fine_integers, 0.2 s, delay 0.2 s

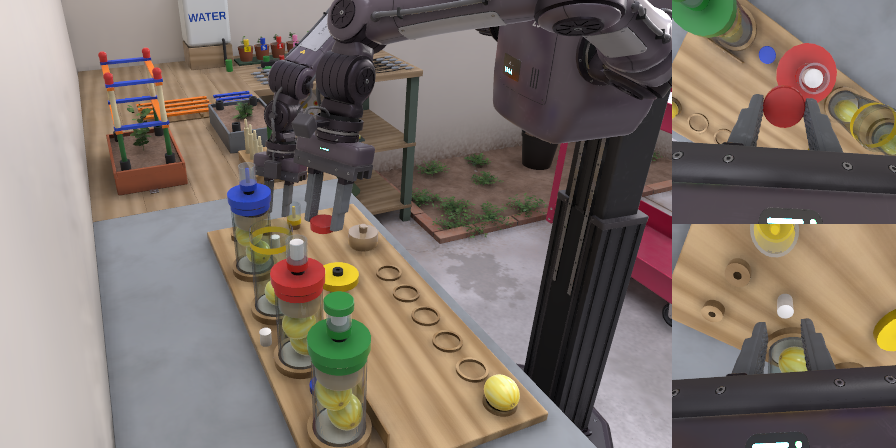R 577 -203 105, 16 20 -97, -78 63 0, 32. L 572 199 296, 21 15 -97, 59 -81 0, 39. Base. Camera 766 952 727, -24 -84 -49, -96 27 -1
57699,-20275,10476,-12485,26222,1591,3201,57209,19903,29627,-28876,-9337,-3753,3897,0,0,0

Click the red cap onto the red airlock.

57783,-20313,10433,-12486,26223,1590,3201,61282,18801,28798,-28903,-9358,-3881,2608,-2,1,-2
